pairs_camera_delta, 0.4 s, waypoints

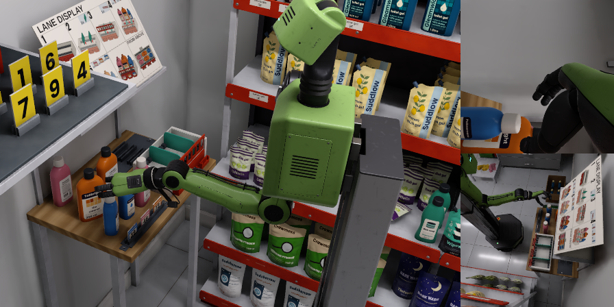R -343 106 1684, -58 12 81, -80 10 -59, 60, tips 15 9 124, 24 84 125, 6 84 125, -10 41 66. Base. Camera 2125, 7 -81 -58

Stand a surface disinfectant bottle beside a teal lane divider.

position x=-7 y=+10 z=+14 rotation rx=+0.3 ry=+0.2 rz=-0.2 grip=-12 thumb thumb_x=+0 thumb_y=+7 thumb_z=+0 index index_x=+0 index_y=-5 index_z=+0 middle middle_x=+0 middle_y=-5 middle_z=+0 ring ring_x=+0 ring_y=+0 ring_z=+0 | base forward=+0 left=+0 turn_left=+0.0
